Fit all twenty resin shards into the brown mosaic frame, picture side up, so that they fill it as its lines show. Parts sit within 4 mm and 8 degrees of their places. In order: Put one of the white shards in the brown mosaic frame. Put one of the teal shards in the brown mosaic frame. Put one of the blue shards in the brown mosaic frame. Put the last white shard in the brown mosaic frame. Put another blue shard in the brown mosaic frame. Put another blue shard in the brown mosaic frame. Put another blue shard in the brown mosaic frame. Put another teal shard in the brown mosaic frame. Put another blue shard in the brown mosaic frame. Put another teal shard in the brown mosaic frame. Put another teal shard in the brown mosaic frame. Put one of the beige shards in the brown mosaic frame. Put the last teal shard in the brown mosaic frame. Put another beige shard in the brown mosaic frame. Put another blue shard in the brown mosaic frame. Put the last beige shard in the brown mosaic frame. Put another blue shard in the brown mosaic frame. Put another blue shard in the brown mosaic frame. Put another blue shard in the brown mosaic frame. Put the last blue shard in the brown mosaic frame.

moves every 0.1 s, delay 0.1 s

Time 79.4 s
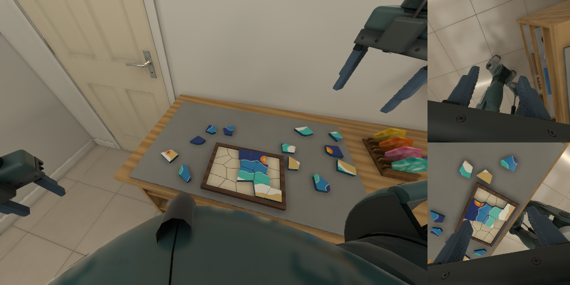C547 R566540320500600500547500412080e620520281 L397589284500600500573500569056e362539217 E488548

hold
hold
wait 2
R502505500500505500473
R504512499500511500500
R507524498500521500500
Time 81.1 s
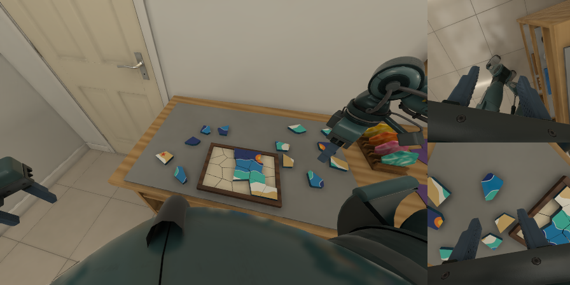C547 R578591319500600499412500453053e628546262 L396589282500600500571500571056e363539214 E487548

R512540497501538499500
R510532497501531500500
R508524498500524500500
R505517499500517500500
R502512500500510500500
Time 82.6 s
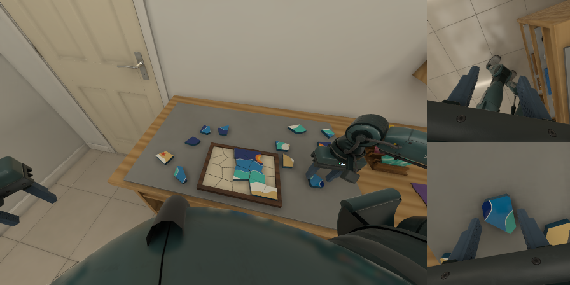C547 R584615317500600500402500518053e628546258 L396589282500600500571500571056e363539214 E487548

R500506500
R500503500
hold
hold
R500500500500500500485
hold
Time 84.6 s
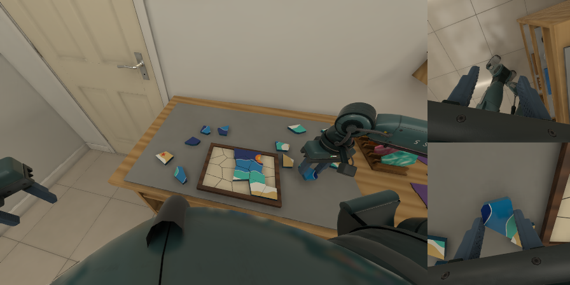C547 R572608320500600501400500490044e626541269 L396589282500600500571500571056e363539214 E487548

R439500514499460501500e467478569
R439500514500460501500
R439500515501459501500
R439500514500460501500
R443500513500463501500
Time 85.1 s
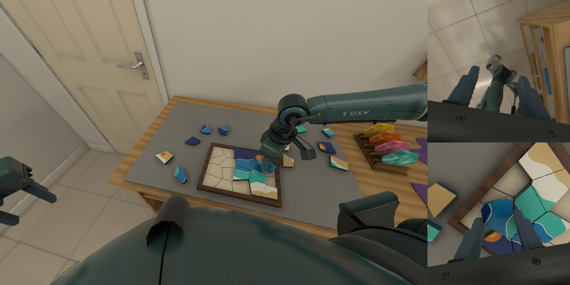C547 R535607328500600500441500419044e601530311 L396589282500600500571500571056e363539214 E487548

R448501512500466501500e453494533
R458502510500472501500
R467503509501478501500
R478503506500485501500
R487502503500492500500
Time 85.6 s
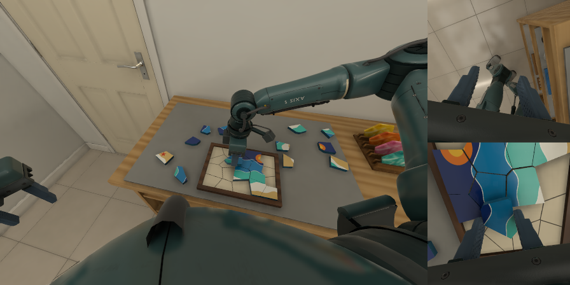C547 R511608333500600500492500400044e581529323 L396589282500600500571500571056e363539214 E487548

R495502501500497500500
R499502501
hold
hold
hold
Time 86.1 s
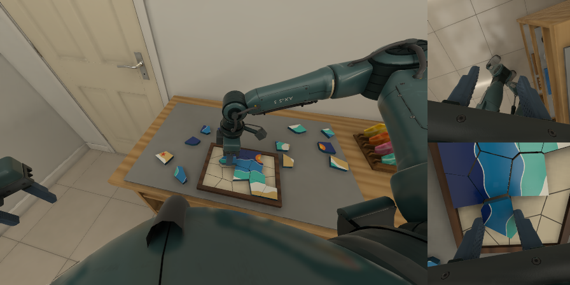C547 R509609334500600499497499400044e579530324 L396589282500600500571500571056e363539214 E487548

R500501500501500500500
R499502500
R499504500501500500500
R500505500
R501505499
R502505499
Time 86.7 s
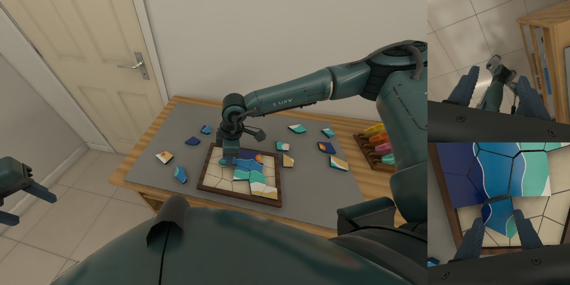C547 R509611334500600501497501400044e579531324 L396589282500600500571500571056e363539214 E487548

R502505499
R500505500
R500503500
R500502500
hold
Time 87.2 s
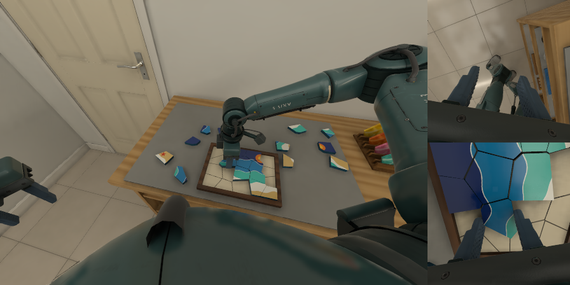C547 R509613333500600501497501400044e579532324 L396589282500600500571500571056e363539214 E487548

R500500500
hold
hold
R500500500500500500510
R500500500500500500504
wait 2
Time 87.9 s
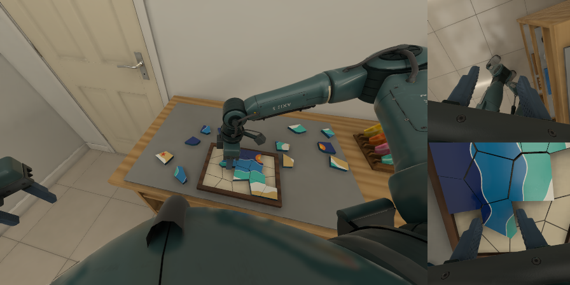C547 R509613333500600501497501400053e579532324 L396589282500600500571500571056e363539214 E487548

hold
hold
R500497500
R500492500
R503489502500501500496
R510490504500503500500
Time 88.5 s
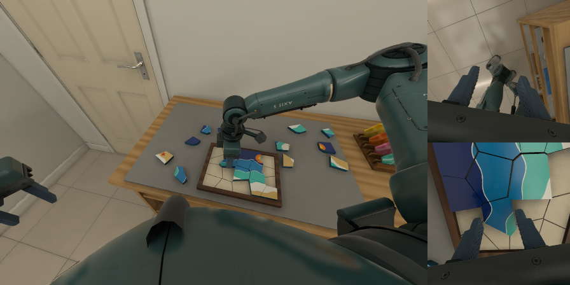C547 R510611333500600501496501400048e579531324 L396589282500600500571500571056e363539214 E487548

R522492507500507500500
R535495512500511500500
R547498517500515500500e536497479
R556499520500518500500
R560500521500519500500
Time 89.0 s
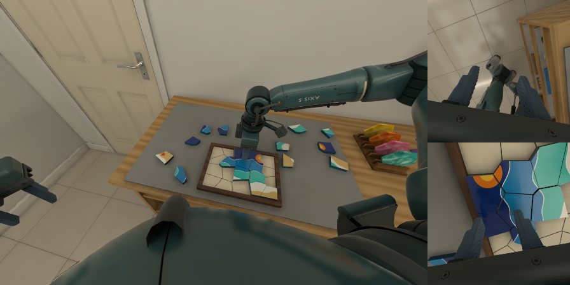C547 R531608341499600501473501404044e597530314 L396589282500600501571500571056e363539214 E487548

R562501521499519500500
R562500522500520499500
R561500522500520499500
R561500523500519499500e519503477
R561500522500519499500e513502483
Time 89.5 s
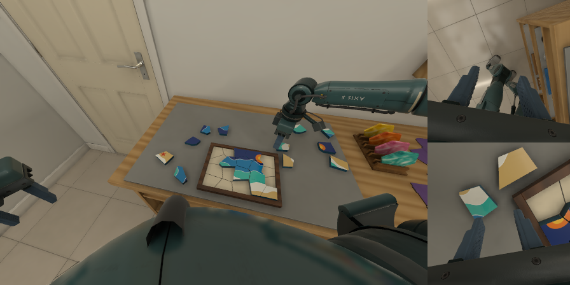C547 R562608352499600500442500418044e611533301 L396589282500600500571500571056e363539214 E487548

R560500522500519500500e510502486
R561501521500519500500
R561500522500520499500
R561500522500520499500
R558500521501518499500
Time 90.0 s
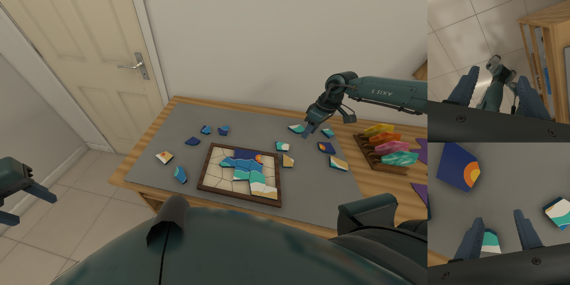C547 R596608365499600500416499446044e616535294 L396589282500600500571500571056e363539214 E487548

R554500519501517499500
R546502517500515499500
R536506514500512499500
R526508511501508499500
R517507507501505500500
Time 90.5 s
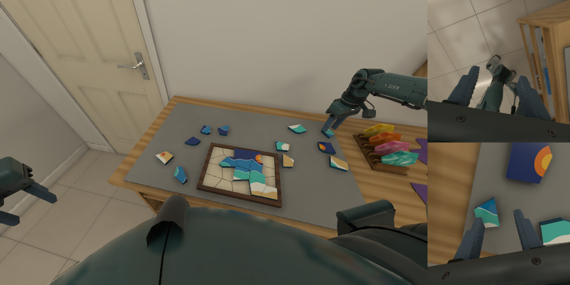C547 R621610374499600500404500471044e612537300 L396589282500600500571500571056e363539214 E487548

R509506504500503500500
R503504502
R500502501
hold
hold
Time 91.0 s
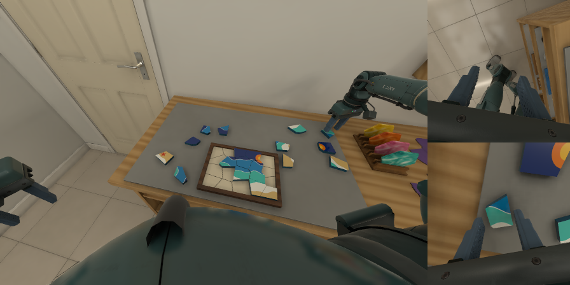C547 R625612375499600501403499475044e609540304 L396589282500600500571500571056e363539214 E487548

hold
R500504500
R500507500
R500509500
R500508500
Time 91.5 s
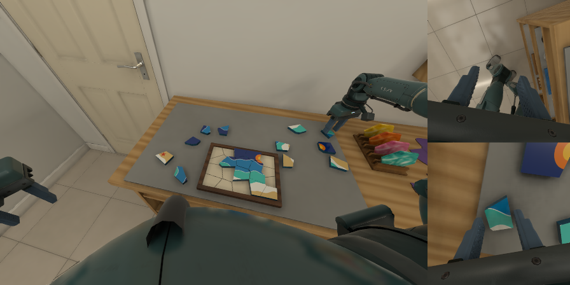C547 R625615375499600501403500475044e608541304 L396589282500600500571500571056e363539214 E487548

R500505500
hold
R500500500
R500500500501500500486
hold
R500500500500500500500
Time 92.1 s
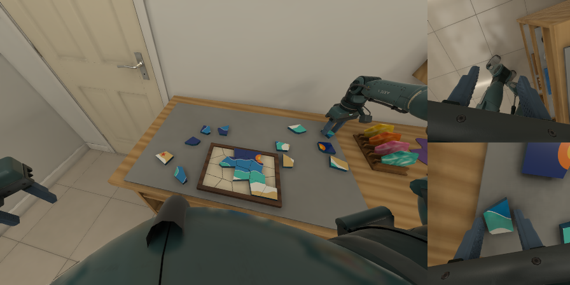C547 R625616375499600501403500475043e608541304 L396589282500600500571500571056e363539214 E487548

hold
hold
R500500500500500500492
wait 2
R500491500e501492500
R499483499500499500500
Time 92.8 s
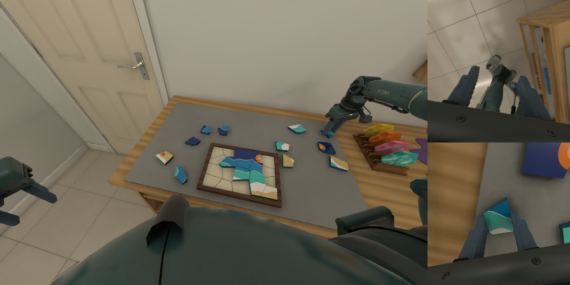C547 R625616375499600501403500475035e608541304 L396589282500600500571500571056e363539214 E487548

R495482496500495500500
R489485491500489500500
R478489483499479500500
R467493475499469500500
R458497469499461501500
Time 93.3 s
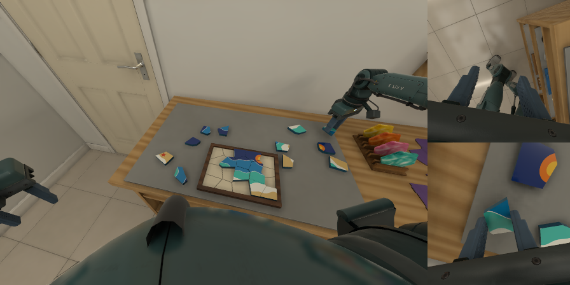C547 R617608370500600501412500452035e616536294 L396589282500600500571500571056e363539214 E487548

R453499465499456501500
R451500464499454501500
R450500463499454501500
R450500463499454501500
R451500463499454500500
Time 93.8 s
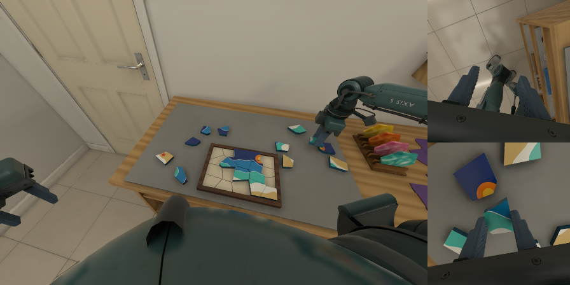C547 R594608352500600501470501405035e622538284 L396589282500600500571500571056e363539214 E487548

R451500463499454500500
R451500463499453501500
R451501463499453501500
R451501463499455501500e494495514 Le500501500
R454500466500458501500
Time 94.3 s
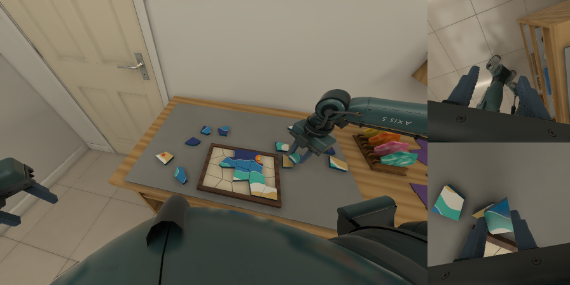C547 R567608332500600501555501417035e622538283 L396589282500600500571500571056e363539214 E487548

R459499470500461501500
R466502474499468500500
R473504480499475500500
R482504487500483501500
R490502493500491501500e494497508
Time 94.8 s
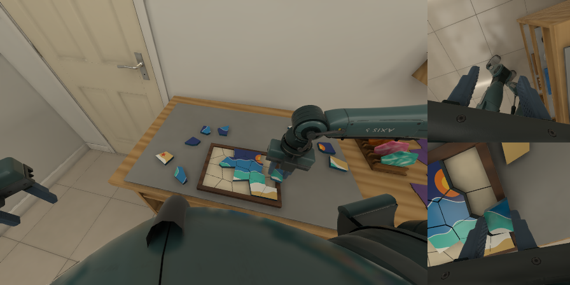C547 R546609315500600501596500473035e615536295 L396589282500600500571500571056e363539214 E487548

R495502496500496500500e496495506
R498502499500499500500
hold
hold
hold
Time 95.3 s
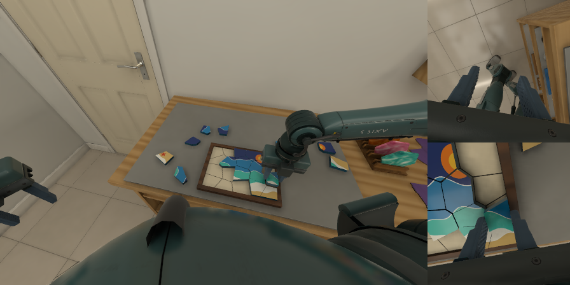C547 R544609314499600501598501478035e614534297 L396589282500600501571500571056e363539214 E487548

R501501500
R501503500
R501504500499500500500
R500505500
R499504500
R498503499
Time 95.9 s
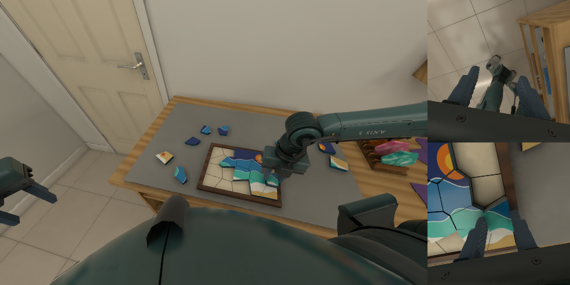C547 R544611314499600500598501478035e614535297 L396589282500600500571500571056e363539214 E487548

R498503499
R499503499
R501503500
R501502500
hold
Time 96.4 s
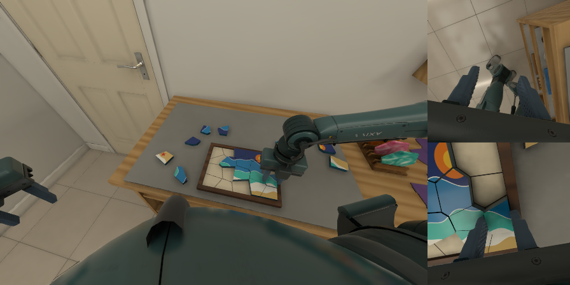C547 R543613314499600500598501478035e614535298 L396589282500600500571500571056e363539214 E487548

hold
R500500500500500500510
R500500500500500500504
hold
hold
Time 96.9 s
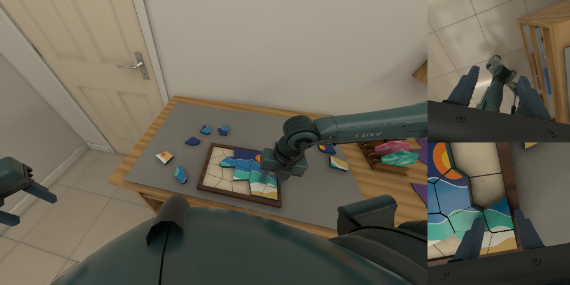C547 R543613314499600500598501478045e614535298 L396589282500600500571500571056e363539214 E487548

hold
hold
R500499500
R500495500
R500490501500500500524
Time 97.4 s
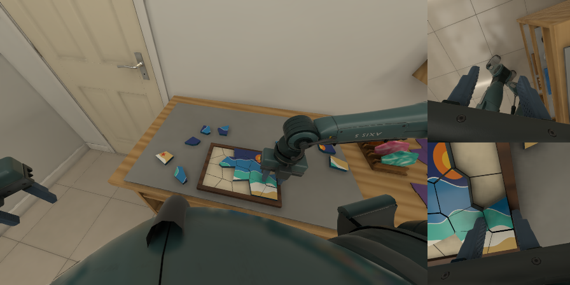C547 R543612314499600500598501478039e614535298 L396589282500600500571500571056e363539214 E487548

R503490506
R508492513
R515495526500499500500
R522497538500498500500
R527499547500498500500
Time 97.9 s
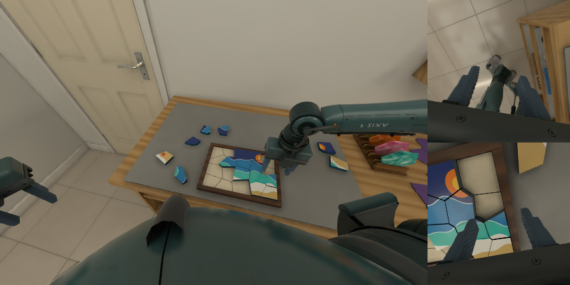C547 R550608325499600500598501480063e616534294 L396589282500600500571500571056e363539214 E487548

R530501552501498500500
R529501550501498500500
R527501546500498500500e494497509
R522504538500498499500e493496510
R517508530501498499500e492498511
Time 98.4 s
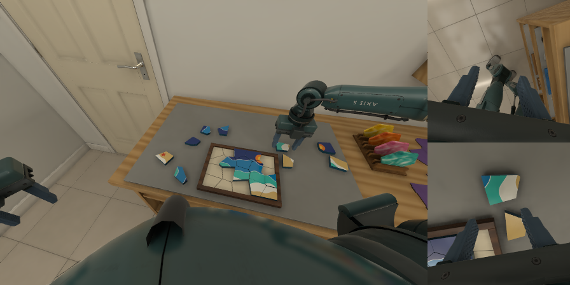C547 R564609350499600500599501483063e614534297 L396589282500600500571500571056e363539214 E487548

R511508520
R506507511
R503505505
R501503501
R500501500
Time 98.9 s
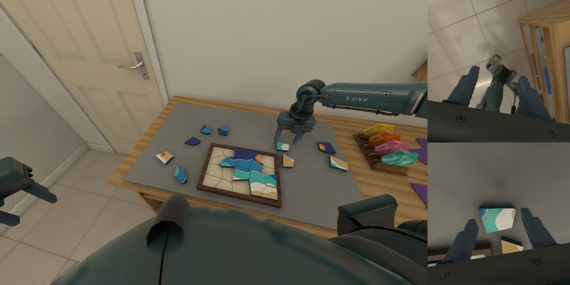C547 R568612357499600501599501484063e612534300 L396589282500600500571500571056e363539214 E487548

hold
hold
R499504500
R499508500
R500510500
R500508500
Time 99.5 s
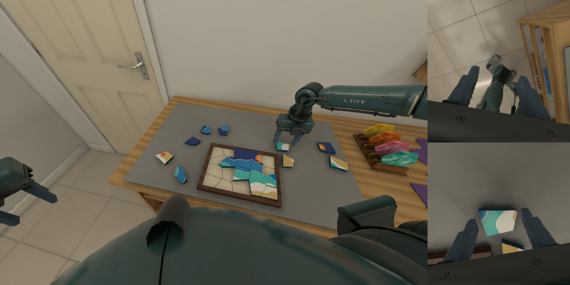C547 R568614357499600501599501484063e612535300 L396589282500600500571500571056e363539214 E487548

R500505500
R500502500
hold
R500500500500500500486
hold
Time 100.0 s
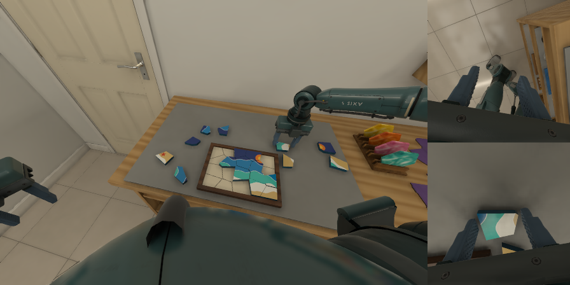C547 R568616357499600501599501484061e611535301 L396589282500600500571500571056e363539214 E487548

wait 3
R500500500500500500492
hold
hold
R500491500
R499483499500501500500
R494481496500505500500
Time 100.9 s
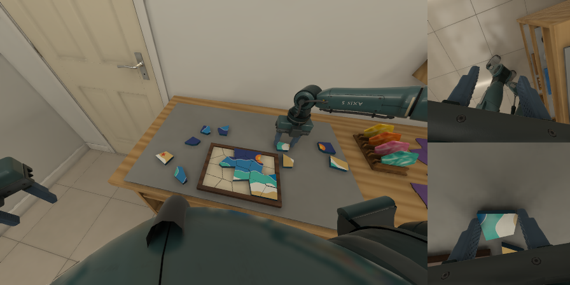C547 R568615356499600501599501484054e612535300 L396589282500600500571500571056e363539214 E487548

R486484492500510500500
R473489484500518500500
R461494476500527500500
R452497470500534500500e486493515
R447499467499539501500e481493520
